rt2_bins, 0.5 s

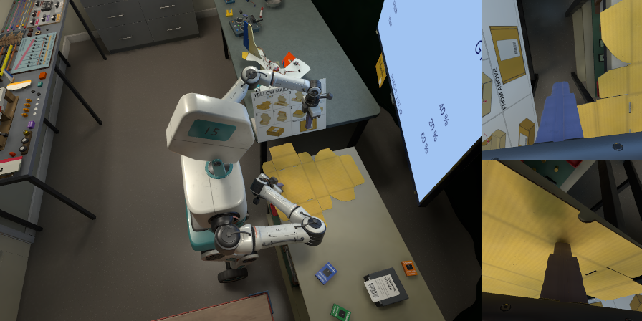R 345 68 19, 51 29 -81, -50 87 0, 0. L 567 329 119, 0 -8 -100, 5 -100 8, 0. Base. Camera 106 -502 1303, 5 51 -86, 98 -20 -7

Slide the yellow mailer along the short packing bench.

0 164 112 128 128 128 128 254 128 128 128 128 128 128 255 128 128 128
